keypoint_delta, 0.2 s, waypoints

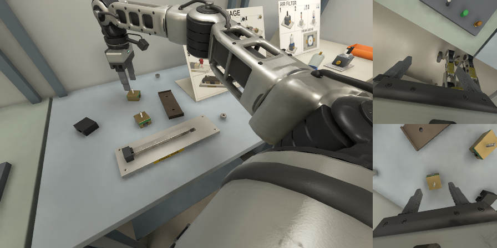R -211 269 492, 0 100 0, 1 0 -100, 66. L -398 189 -145, -1 100 0, 72 1 69, 110. Base. Head -44 45. Camera 344, 0 71 71, 100 0 0

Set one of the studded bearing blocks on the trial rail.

R500520501501500500499500500 L500500500 B500500500 E501500
